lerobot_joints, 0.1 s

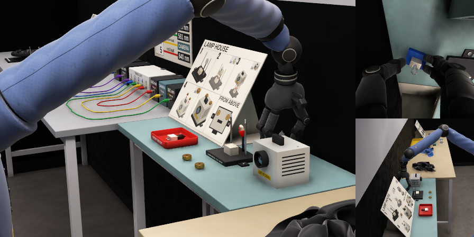R joints 124 13 -127 81 -52 36 -21, 917 11 46, 8 19 -98, -99 -6 -10, 41, tips 0 -32 177, 15 31 178, -15 31 178. Torso joints 449. Base. Camera 170 -1401 525, 29 92 -25, 95 -31 -3
{"j1.pos": 123.6, "j2.pos": 13.1, "j3.pos": -127.2, "j4.pos": 80.8, "j5.pos": -52.0, "j6.pos": 35.8, "j7.pos": -20.8, "grip.pos": 27, "thumb_x.pos": 0.0, "thumb_y.pos": -32.5, "thumb_z.pos": 176.6, "index_x.pos": 15.2, "index_y.pos": 30.6, "index_z.pos": 177.9, "middle_x.pos": -15.2, "middle_y.pos": 31.4, "middle_z.pos": 178.2, "t1.pos": 448.6, "forward.pos": 0.0, "left.pos": 0.0, "turn_left.pos": 0.0}

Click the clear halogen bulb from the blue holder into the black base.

{"j1.pos": 123.4, "j2.pos": 13.2, "j3.pos": -127.2, "j4.pos": 80.9, "j5.pos": -51.9, "j6.pos": 35.5, "j7.pos": -20.8, "grip.pos": 27, "thumb_x.pos": 0.0, "thumb_y.pos": -32.4, "thumb_z.pos": 176.6, "index_x.pos": 15.2, "index_y.pos": 30.8, "index_z.pos": 178.0, "middle_x.pos": -15.2, "middle_y.pos": 31.4, "middle_z.pos": 178.1, "t1.pos": 448.6, "forward.pos": -0.1, "left.pos": 0.0, "turn_left.pos": 0.0}
